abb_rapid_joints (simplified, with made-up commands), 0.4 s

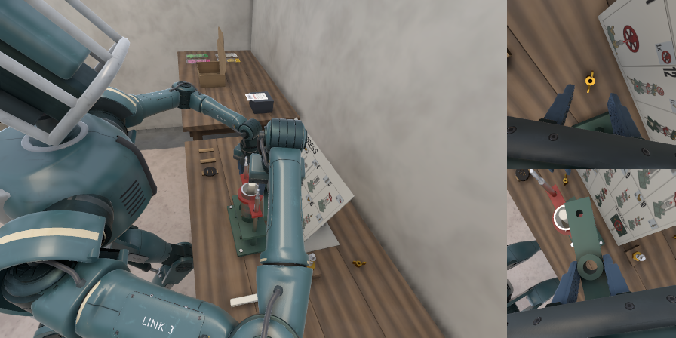R joints 94 37 -70 106 -80 92 0, 434 -77 316, 9 30 -95, 95 -31 -1, 34. L joints 75 48 -87 99 -101 83 99, 467 229 79, 0 -1 -100, 75 -67 0, 50. Torso joints 326. Base. Camera 260 -451 749, 24 70 -67, 96 -27 5
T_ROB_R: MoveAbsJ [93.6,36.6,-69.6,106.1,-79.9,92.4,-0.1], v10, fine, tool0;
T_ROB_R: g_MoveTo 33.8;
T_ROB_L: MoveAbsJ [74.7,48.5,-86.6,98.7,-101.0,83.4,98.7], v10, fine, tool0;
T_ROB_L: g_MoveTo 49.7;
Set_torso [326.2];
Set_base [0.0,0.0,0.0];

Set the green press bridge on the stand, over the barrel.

T_ROB_R: MoveAbsJ [93.4,23.1,-69.6,104.2,-80.0,89.2,-3.3], v300, fine, tool0;
T_ROB_R: g_MoveTo 0.0;
T_ROB_L: MoveAbsJ [74.7,48.5,-86.6,98.8,-101.0,83.4,98.7], v10, fine, tool0;
Set_base [0.0,-0.1,0.0];
